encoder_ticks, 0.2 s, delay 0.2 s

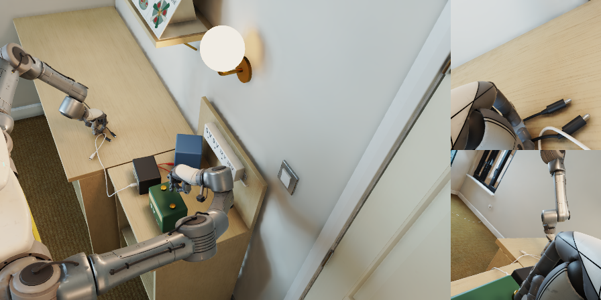R joints 83 21 -110 54 -4 62 73, 603 108 919, -23 26 -94, -39 86 33, 0, tips 22 47 87, 19 49 133, 6 47 80, -11 43 71. L joints 60 84 -110 78 -138 10 -93, 524 641 764, 2 -3 -100, -92 -40 -1, 0, tips 19 -46 123, 20 -59 124, 7 -47 71, -10 -44 62. Torso joints 749. Base. Camera 124 -706 2153, 45 52 -73, 83 -54 13
2989,2288,801,2657,2000,2753,2880,0,22,47,87,19,49,133,6,47,80,-11,43,71,2735,3003,791,2931,478,2157,988,0,19,-46,123,20,-59,124,7,-47,71,-10,-44,62,749,0,0,2048

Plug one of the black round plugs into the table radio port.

2989,2289,801,2658,2000,2753,2880,0,22,48,87,19,50,134,6,47,80,-11,43,71,2796,3021,732,2954,515,2161,962,0,20,-56,119,21,-49,120,7,-48,68,-11,-47,60,749,0,0,2048
